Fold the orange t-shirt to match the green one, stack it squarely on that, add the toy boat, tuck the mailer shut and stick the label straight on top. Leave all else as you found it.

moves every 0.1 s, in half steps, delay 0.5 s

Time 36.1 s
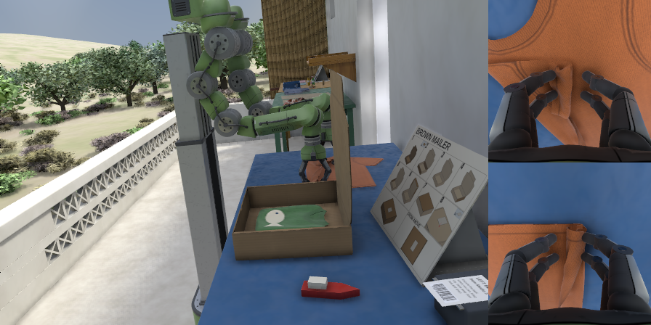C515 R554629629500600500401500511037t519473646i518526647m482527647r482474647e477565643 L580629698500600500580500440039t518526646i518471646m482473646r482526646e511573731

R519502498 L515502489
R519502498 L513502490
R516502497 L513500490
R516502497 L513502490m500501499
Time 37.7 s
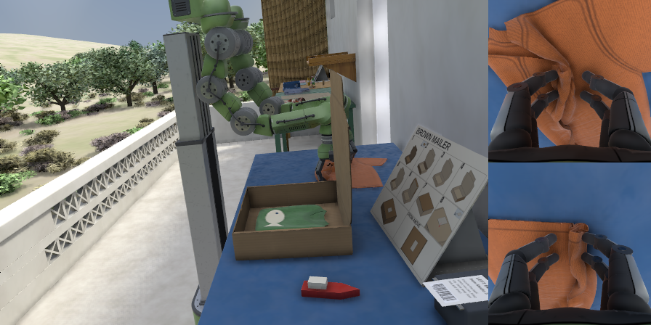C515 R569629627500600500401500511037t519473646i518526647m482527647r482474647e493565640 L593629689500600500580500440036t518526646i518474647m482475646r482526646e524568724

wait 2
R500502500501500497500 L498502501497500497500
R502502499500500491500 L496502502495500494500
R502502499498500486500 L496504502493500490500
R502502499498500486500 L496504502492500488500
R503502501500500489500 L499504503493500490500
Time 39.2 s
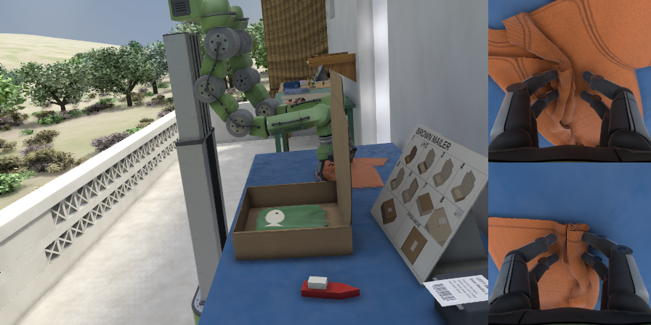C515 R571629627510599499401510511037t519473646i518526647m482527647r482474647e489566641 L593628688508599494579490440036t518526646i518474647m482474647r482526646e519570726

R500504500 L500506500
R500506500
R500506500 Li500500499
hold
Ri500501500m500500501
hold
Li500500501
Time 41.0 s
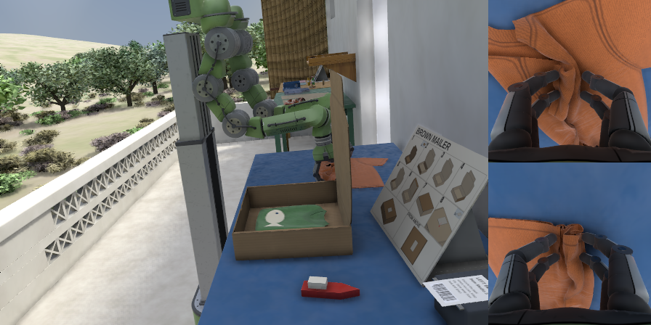C515 R566629627510599499401510511037t519473646i518527647m482524646r482474647e485566641 L590628691508599494579490440034t518526646i518476646m482476646r482526646e516571728

R475502502 L479506516i500496501
R475502502 L479506516m500495501
R476502504 L479506516i500496501
R477502503m500501500 L480506513
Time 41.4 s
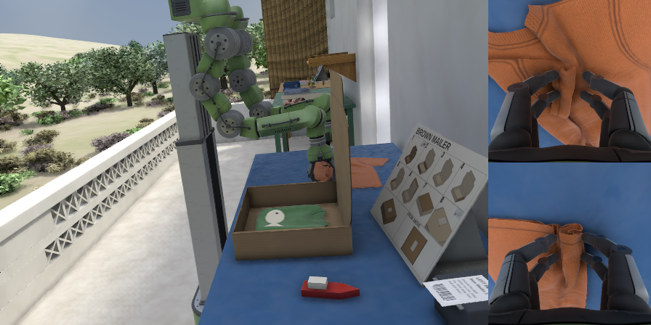C515 R561629628510599499401510511037t519473646i518526647m482526647r482474647e480566642 L586628694509599494579489440035t518526646i518475646m482476646r482526646e512573731

R477504502 L478506514i500496501
R477502502 L477506512
R476502504m500499500 L476506511
R477502503 L475506509
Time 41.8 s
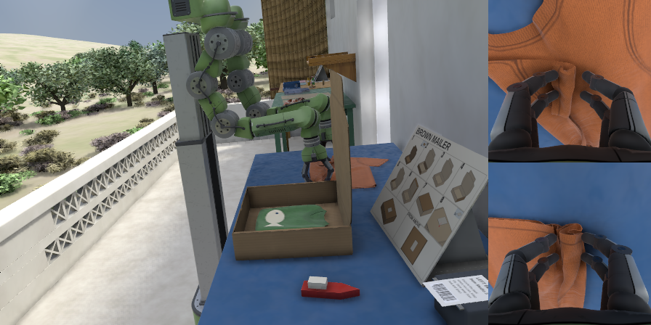C515 R556629628510599499401510511037t519473646i518526647m482527647r482474647e475566643 L582628696509599494579489440036t518526646i518475646m482474647r482526646e508573733

R475502502 L475506509
R479502503 L479506507
R484502503 L483506505i500497501
R492502501 L488506503
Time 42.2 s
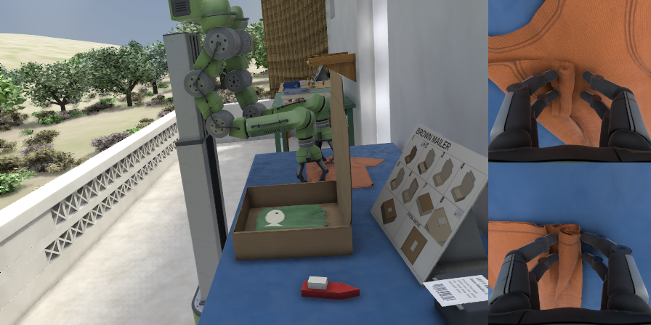C515 R551629629510599499401510511037t519473646i518526647m482527647r482474647e470565644 L578628699509599494579489440036t518526646i518474647m482474647r482526646e504574735

R496502500
hold
Li500498501
hold
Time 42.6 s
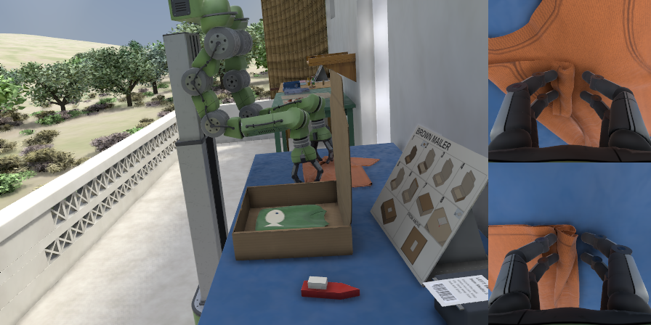C515 R547629630510599499401510511037t519473646i518526647m482526646r482474647e465565645 L574628700509599494579489440037t518526646i518473647m482474647r482526646e500575737

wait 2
R500490500500500504500 L498496501502498504500
R503474501500500509500 L498484501503496507500
R504456500501500513500 L500468500506494508500i500499500
R509446500502500514500 L502456499507492510500i500501499m500502499
R522444501500500511500 L506450499506490508500i500502499
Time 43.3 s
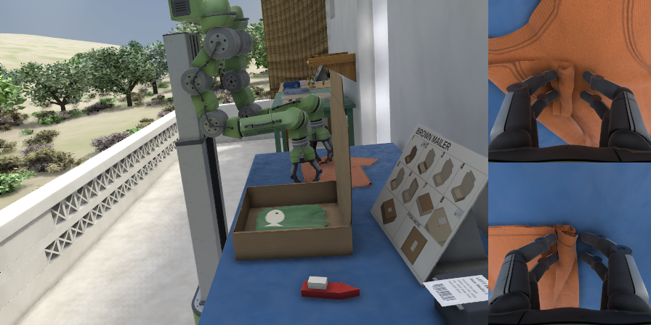C515 R546629630510599499401510511037t519473646i518526647m482526646r482474647e464564645 L573628700509599494579490440037t518526646i518473647m482474647r482526646e499575737

R537450503 L509450500505486506500m500503499
R544456505 L512452503502482504500m500502500
R545456504 L514452502501480502500
R545454504 L514452502500480500500
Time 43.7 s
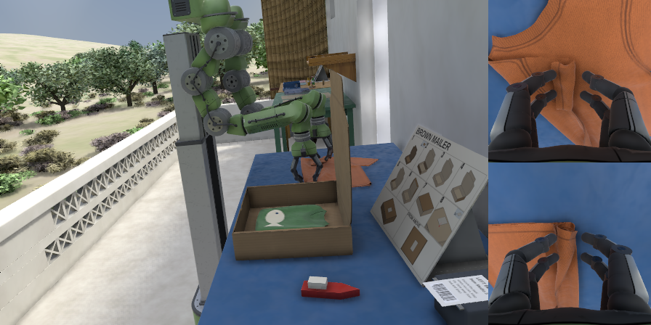C515 R546624630505600499401505511037t519473646i518526647m482526646r482474647e468563644 L573625701505600496581494442038t518526646i518472648m482471647r482526646e501574736

R544454505 L512452503500480500500
R544454505 L512452503500480500500
R543456503 L512454503501480502500
R534464502 L510464502501484502500
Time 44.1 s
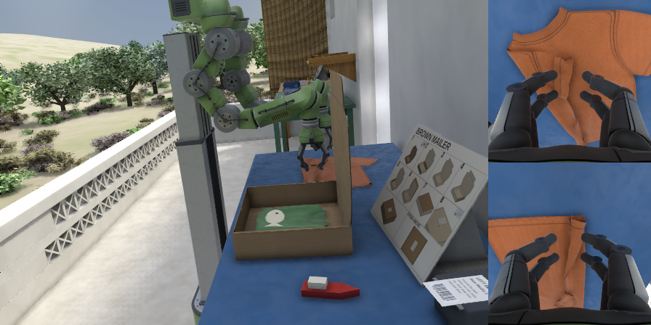C515 R554612630500600500401500511037t519473646i518526647m482526646r482474647e477561642 L575613701500600500588500452037t518526646i518473647m482474646r482526646e507571733

R523476503 L508474503500490500500
R512488501 L503486501500494500500
hold
hold
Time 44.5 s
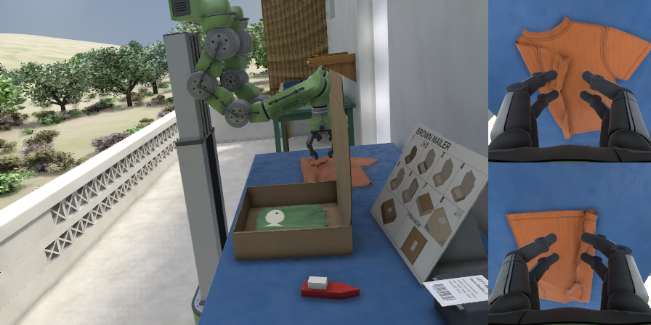C515 R564601631500600499401500511037t519473646i518526647m482526646r482474647e488557641 L578602701500600500594499465037t518526646i518473647m482474647r482526646e511566731

hold
hold
hold
hold
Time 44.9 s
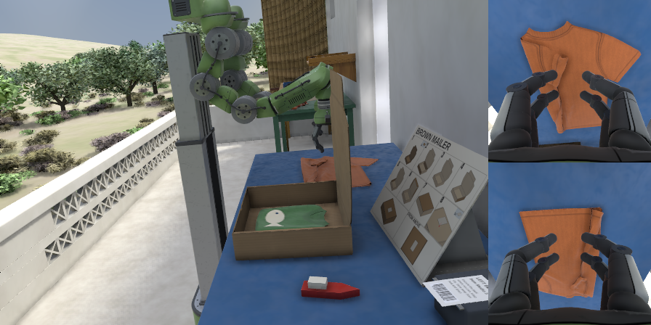C515 R568597631500600500401500511037t519473646i518526647m482526646r482474647e494554640 L580597702500600500596500472037t518526646i518473647m482474647r482526646e514561731

R496502502
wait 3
R493508499t500494500i500506500m500506500r500494500 L496510500500504500500t500506500i500495500m500494500r500506500
R485518500i500507500m500507500r500493500 L490520498500508500500t500507500i500494500m500493500r500507500
R476530500 L483532497500514500500i500494500
R469538499 L479538496500518500500
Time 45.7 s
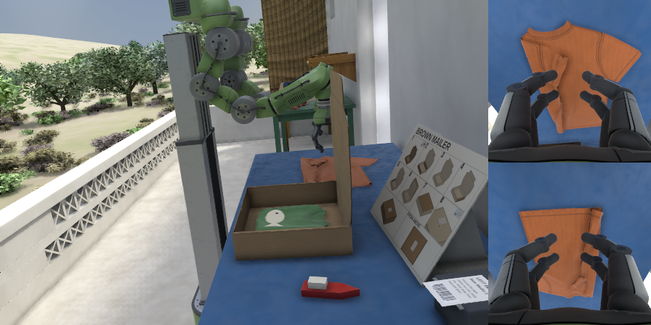C515 R568597631500600500401500511037t519473646i518526647m482526646r482474647e494554640 L579597702500600500596500472037t518526646i518473647m482474647r482526646e514561731

R466542498 L478542495500520500500
R467540499 L480544494499520498500
R467542499 L481544496499520498500
R467540499 L479542496500518500500
R467540499 L478542495500518500500
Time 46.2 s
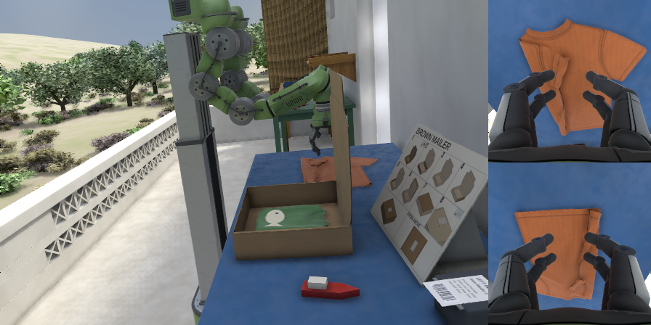C515 R566599631500600500401500511047t519468646i518531647m482531647r482469647e491556641 L578599701500600500595500468046t518532647i518469647m482469647r482531646e512564731

R467540499 L478544495500520500500
R466542498 L481544496500518500500
R469542499 L483544497500516500500
R478546501 L488546499
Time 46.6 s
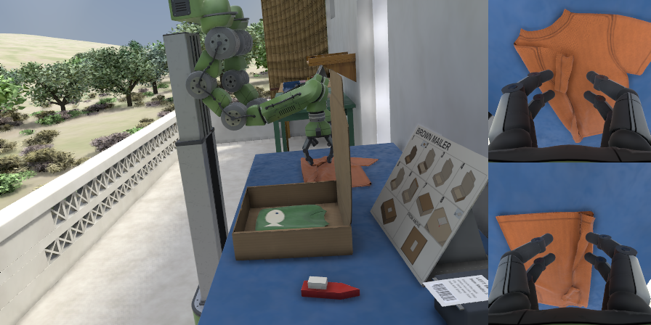C515 R558609631500600500401500511049t519467646i518533647m482533647r482467647e483560642 L574609700500600500588500453050t518533646i518467647m482467647r482533646e508569733

R489548500 L496546500
R497542499 L500538500
R500530500 L500528500
R498516501 L500514500
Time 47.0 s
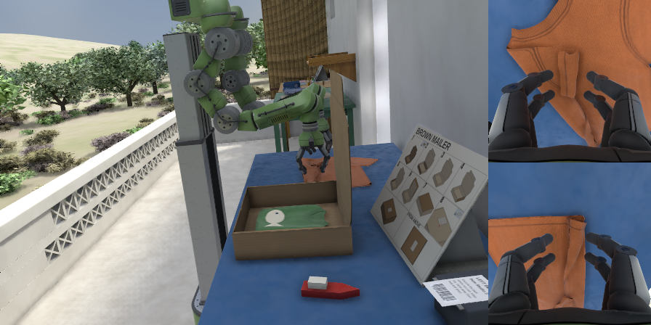C515 R552617630500600500401500511049t519467646i518533647m482533647r482467647e476562643 L569618699500600500581500441050t518533646i518467647m482467647r482533646e503572734

L498506501
Le495484502
R500502500 L498502501
hold
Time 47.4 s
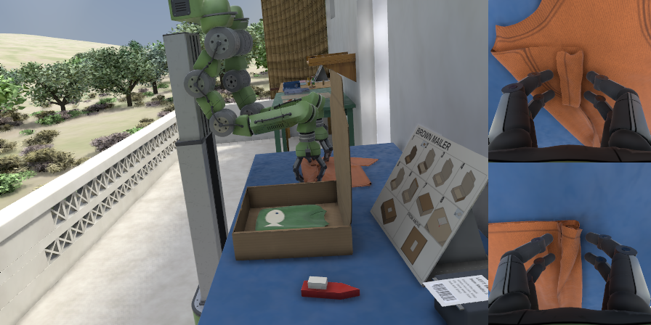C515 R549626630500600500401500511049t519467646i518533647m482533647r482467647e473565643 L568627699500600500579501438050t518533646i518467647m482467647r482533646e501574735

hold
R500500500 L501502497
R502498499 L503502497
R506496499 L506500495
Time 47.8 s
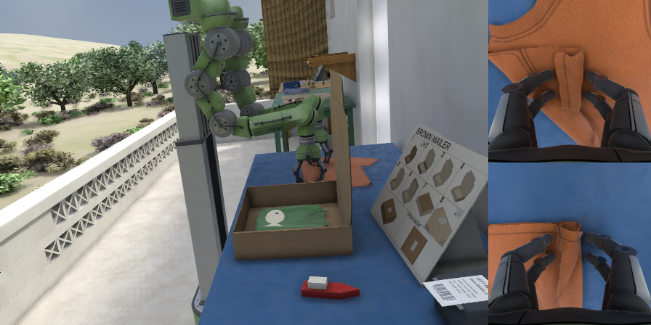C515 R549628631500600500401500511049t519467646i518533647m482533647r482467647e473565643 L568629699500600500579500438050t518533646i518467647m482467647r482533646e501574735

R511496500 L508500494
R511496500 L509500491
R511496500 L509500491
R511498500 L508498494
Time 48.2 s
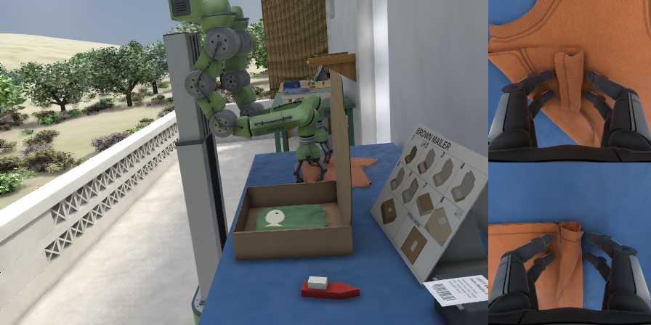C515 R549628630500600500401500511049t519467646i518533647m482533647r482467647e473565643 L568629698500600500579500438050t518533646i518467647m482467647r482533646e501574735

R509498500 L506496495
R508498499 L508494494
R510496498 L508494492
R511496500 L508494492
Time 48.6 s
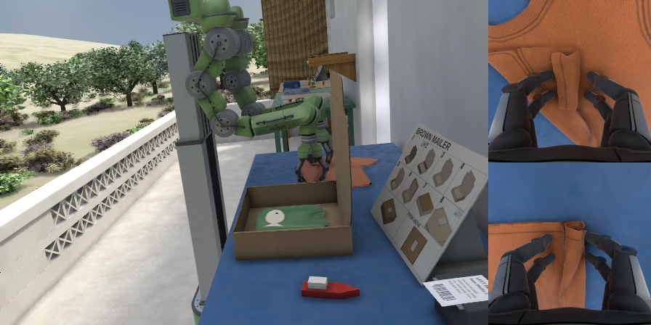C515 R551627630500600500401500511049t519467646i518533647m482533647r482467647e475565643 L570629697500600500579500438050t518533646i518467647m482467647r482533646e503573734

R511498500 L508494494
R509498500 L508494494
R508496499 L506494495
R508496499 L505496496
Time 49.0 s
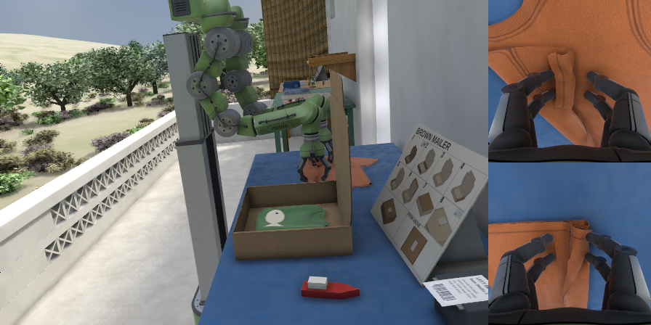C515 R553626630500600500401500511049t519467646i518533647m482533647r482467647e477565643 L572628696500600500579500438050t518533646i518467647m482467647r482533646e505573733

R506498499 L503498497
hold
L500500500
hold
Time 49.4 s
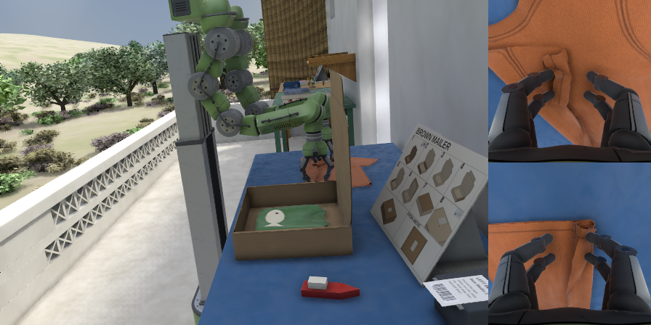C515 R555625630500600500401500511049t519467646i518533647m482533647r482467647e479565642 L574626694500600500579500438050t518533646i518467647m482467647r482533646e507572732

hold
R498504501 L500504500
R500506500 L501504497
R500508500 L505506496
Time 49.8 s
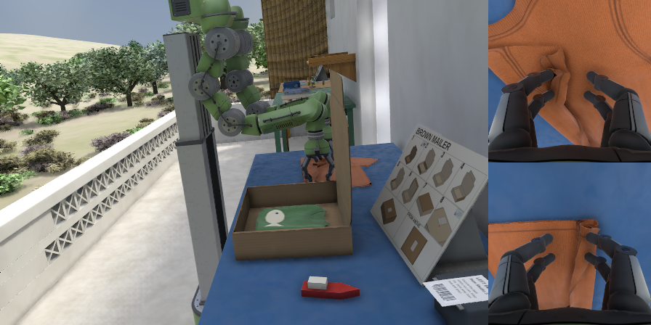C515 R557624630500600500401500511049t519467646i518533647m482533647r482467647e481565642 L575625693500600500579500438050t518533646i518467647m482467647r482533646e508572731

R500510500 L505508496
R503510501 L505508496
R506508499 L506506495
R508506499 L506506495
R508506499 L506506495
R509504500 L506506495
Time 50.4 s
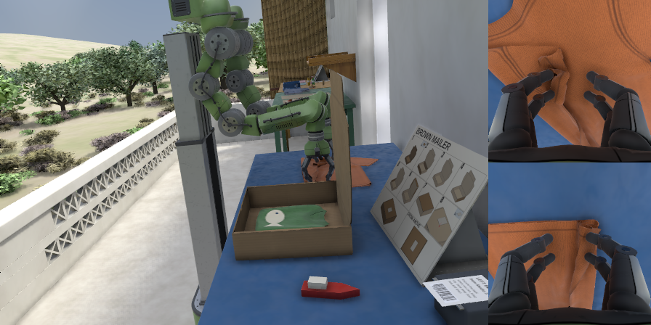C515 R557625630500600500401500511049t519467646i518533647m482533647r482467647e481565642 L575626693500600500579500438050t518533646i518467647m482467647r482533646e509572730

R511504500 L506504495
R511504500 L506504495
R509504500e506502499 L506504495e507488497
R509504500 L506504493
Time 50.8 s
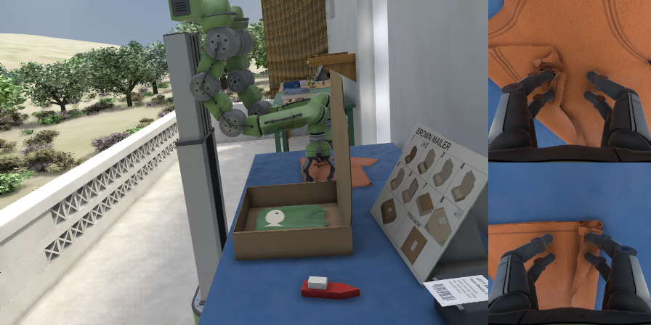C515 R558627629500600500401500511049t519467646i518533647m482533647r482467647e482565642 L577627692500600500579500438050t518533646i518467647m482467647r482533646e510571730

R508502499 L508502492
R506504499 L505504496
R504502500 L504502498
hold
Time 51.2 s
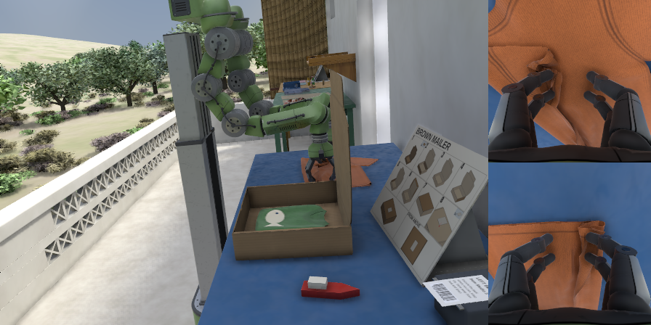C515 R560627629500600500401500511049t519467646i518533647m482533647r482467647e484566641 L578628690500600500579500438050t518533646i518467647m482467647r482533646e512571729

L500502500
hold
hold
R496502500t500502500i500497500m500497500r500503500 L496502502t500497500i500503500m500503500r500498500
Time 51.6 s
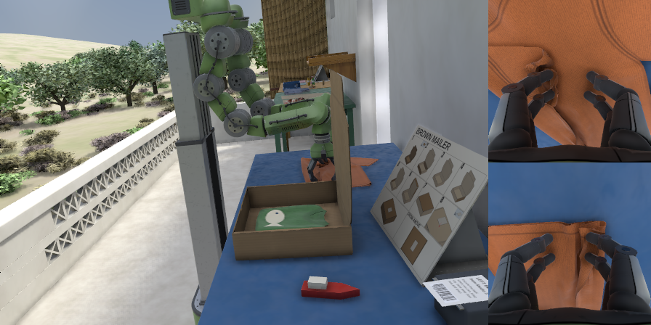C515 R562628629500600500401500511049t519467646i518533647m482533647r482467647e486566641 L580628689500600500579500438050t518533646i518467647m482467647r482533646e514569728

R494502501t500504500i500494500m500495500r500505500 L495502502t500495500i500505500m500505500r500495500
R492502501t500504500r500505500 L494502505i500505500m500505500
R492502501t500504500i500494500m500495500r500506500 L494502505t500495500i500505500m500505500r500495500
R492502501t500504500i500494500m500495500r500506500 L494502505t500495500i500505500m500505500r500495500
R494502501t500504500i500494500m500495500r500506500 Lt500495500i500505500m500505500r500495500
R494502501t500504500i500494500m500495500r500506500 L495502504t500495500i500505500m500505500r500495500
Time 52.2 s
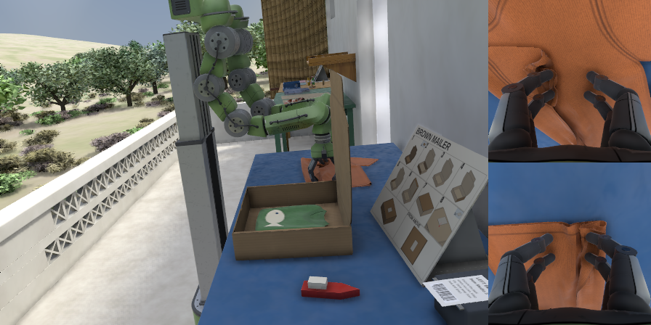C515 R562628629500600500401500511049t519468646i518533647m482533647r482467647e486566641 L580628689500600500579500438049t518533647i518467647m482467647r482533646e514569728

R494500501t500504500i500494500m500495500r500506500 L494502505t500495500i500505500m500505500r500495500
R492500501t500504500i500494500m500495500r500506500 L493502503t500495500i500505500m500505500r500495500
R492502501t500504500i500494499m500495500r500506499 L493500503t500495500i500505500m500505500r500495500
R492502501t500504500i500494499m500495500r500506499 L494500505t500495500i500505500m500505500r500495500
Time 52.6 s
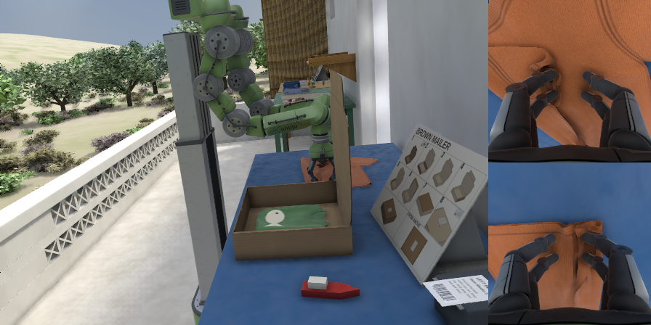C515 R561628629500600500401500511037t519473646i518526647m482527647r482474647e485566641 L579628690500600500579500438037t518526647i518473647m482473647r482527646e513570728

R492502501t500504500i500494500m500495500r500505500 L494502505t500495500i500505500m500505500r500495500
R492502501t500504500m500495500r500504500 L495502504t500495500i500505500m500505500r500495500
R494502501t500504500i500495500m500495500r500504500 L495502504t500495500i500506500m500505500r500495500
R494502501t500504500i500495500m500495500r500505500 L494502505t500495500i500506500m500505500r500495500
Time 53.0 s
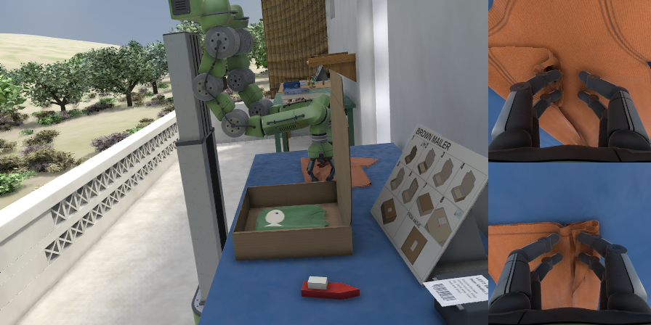C515 R560628629500600500401500511025t519478646i518519647m482521647r482481647e484566641 L578628691500600500579500438025t518520646i518479647m482479647r482521646e512570729

R492502501t500504500i500495500m500495500 L494502505t500495500i500506500m500505500r500495500
R492502501t500504500i500495500m500495500r500505500 L495502502t500495500i500506500m500505500r500495500
Rt500504500i500494500m500495500r500505500 L496502502t500495500i500506500m500505500r500495500
Rt500504500i500494500m500495500r500505500 Lt500495500i500506499m500505500r500495500
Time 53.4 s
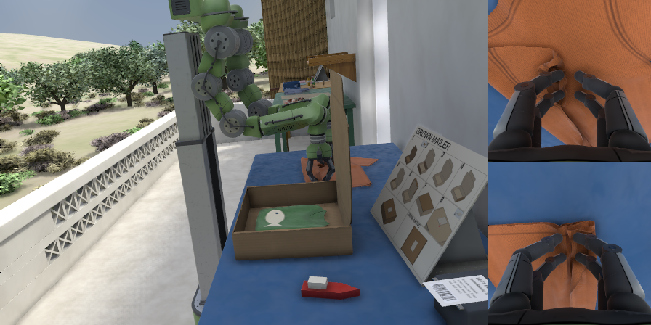C515 R558628629500600500401500511013t519483646i518512647m482516647r482487647e482566642 L577628691500600500579500438013t518513646i518484647m482485647r482515646e510570730

Rt500505500i500494500m500495500r500505500 Lt500494500i500508499m500505500r500495500
Rt500506500i500495499m500494499r500507499 Lt500495499i500506499m500506500r500495500
Rt500507499m500492499 Lt500498498i500504498m500506499r500494499
Rt500508496i500488494m500489495r500511495 Lt500490495i500514493m500510495r500490495
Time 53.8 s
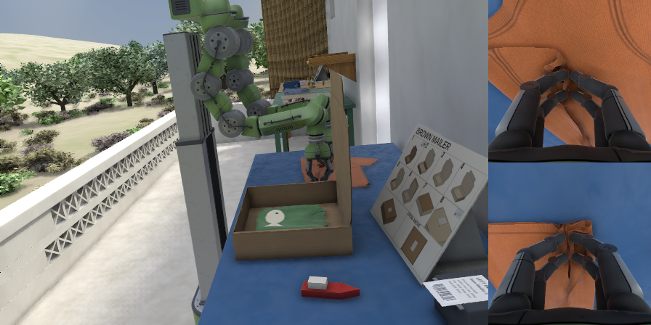C515 R557628630500600500401500511003t519488646i518507647m482510647r482491647e481566642 L576628692500600500579500438001t518507647i518491647m482490647r482510647e509571730

Rt500518490i500472484m500474485r500526485 Lt500479489i500529484m500525485r500475485
Rt500528483i500460472m500462473r500539473 Lt500470482i500540473m500536473r500464474
Rt500531481i500457467m500461470r500540469 Lt500468480i500543469m500539470r500461471
Rm500461471r500540470e500512500 L498500501m500539471e500514500
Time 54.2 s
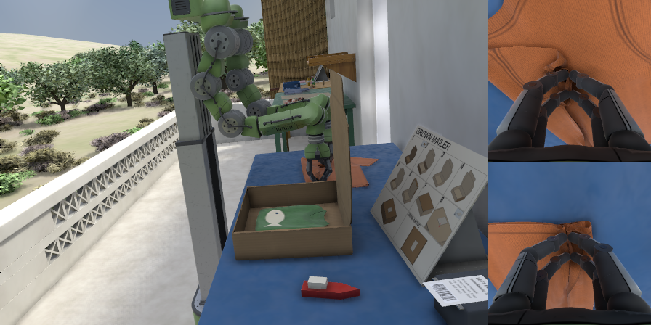C515 R557628630500600500401500511000t519490648i518505649m482508648r482493648e481566642 L576628692500600500579500438000t518506649i518491649m482494648r482506648e509571730

R496498500 L496498502
R494494501 L495492502500498500500i500540471
R494488501 L491486504500496500500t500472482
R492486501 L486484508500494500500
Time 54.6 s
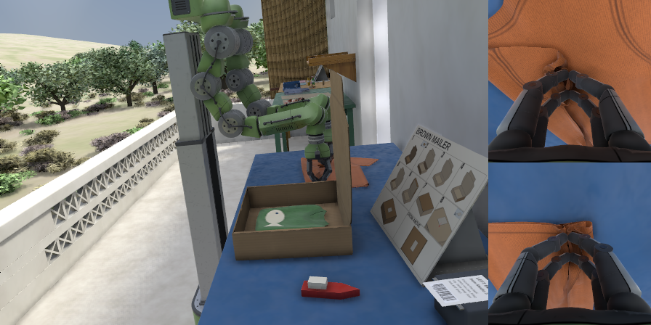C515 R557628630500600500401500511000t518491647i518505648m482505647r482495647e481566642 L576628692500600500579500438000t518505647i518492648m482495647r482505647e509571730

R490484502 L488480508500492500500i500541470
R490482502i500458468 L488480508500492500500
R489484500 L488480508500494500500
R491482500 L486480508500494500500
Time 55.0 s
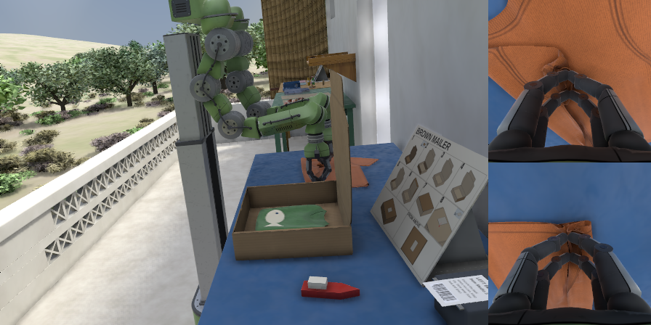C515 R557627630500600500401500511000t518491647i518505648m482505647r482496647e480567642 L575627693500600500579500439000t518502646i518493647m482496647r482505647e509572731

R492486501 L490482507500494500500
R492490501 L491488504t500500499i500505498m500503499r500497499
L495494502500498500500
Lt500498498i500507497m500505497r500494497
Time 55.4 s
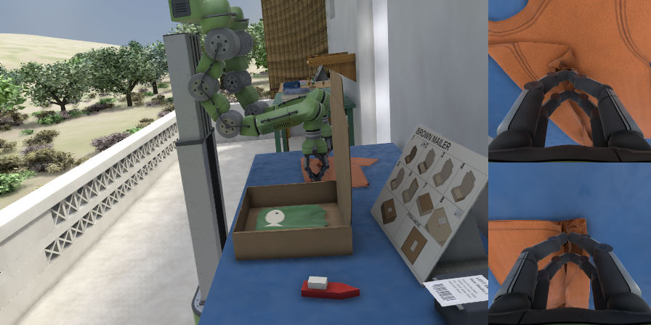C515 R555623630500600500401500511000t518491647i518505648m482505647r482496647e479566642 L573622694500600500582500443000t518502647i518493647m482496647r482505647e507572732

Lt500490494i500517491m500516491r500484491
Lt500490495i500516492m500515492r500485492
Lt500494497i500511495m500510495r500490495
Lt500498498i500506497m500505497r500495497
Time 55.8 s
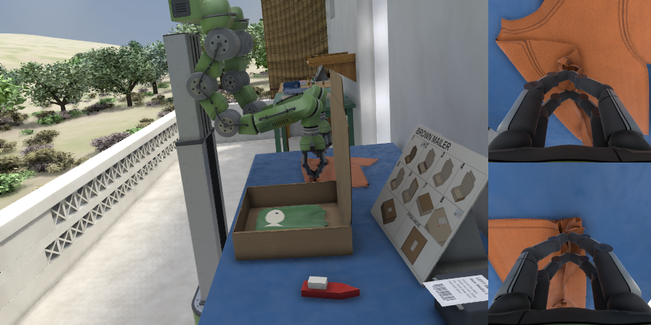C515 R553620630500600500401500511000t518491647i518505648m482505647r482496647e477565642 L571619695501600500584500446000t518504647i518493648m482494648r482506647e505572733

L501502502i500505498r500496498
L506506513500510500500t500505500i500498499m500497499r500503499
L511510524500520500500t500519501i500481501m500481501r500519501
L509508520500516500500t500528500i500470500m500470500r500530500
Lt500526500i500472500m500472500r500528500
L501500502500502500500i500483499m500483499
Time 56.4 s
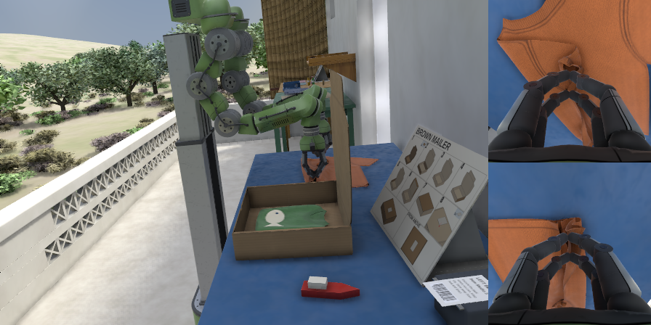C515 R553620630500600500401500511000t518491647i518505648m482505647r482496647e477565642 L571619696500600500584500446000t518506646i518494647m482494647r482506646e505571733

Lt500505500m500493500r500507500
L498502501i500498500m500498500
hold
Lm500501500r500499500
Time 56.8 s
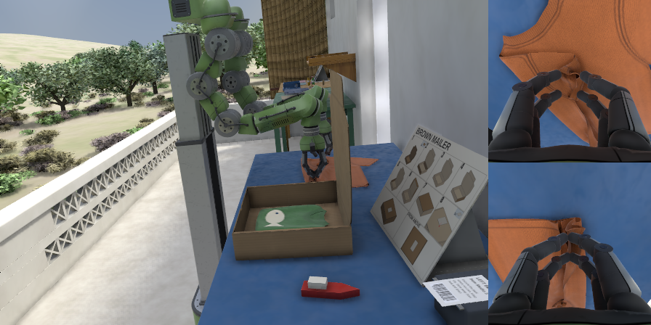C515 R553620630500600500401500511000t518491647i518505648m482505647r482496647e477565642 L572620699500600500579500438038t518528647i518474648m482474647r482526647e505572733

Li500501500
Lt500499500
Lm500501500r500499500
hold
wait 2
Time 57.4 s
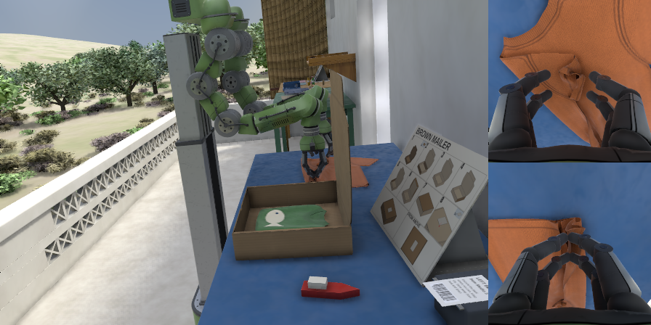C515 R553620630500600500401500511000t518491647i518505648m482505647r482496647e477565642 L572620699500600500579500438057t518536647i518463647m482463647r482537647e505572734

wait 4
L500506500
L500512500
L500518500501500502500
L498522501
L498524501
L498524501500500500500
L498522501503500501500
L500522500
